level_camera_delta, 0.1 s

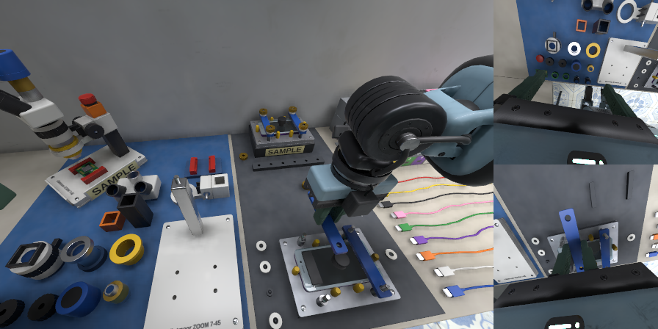R 151 315 176, -1 100 0, 99 1 14, 21. L -305 148 103, -1 100 1, 100 1 3, 110. Base. Camera 412, 0 71 71, 100 0 0

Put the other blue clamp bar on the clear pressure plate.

R500500500500500500491 L500500500500500500500 B458520500
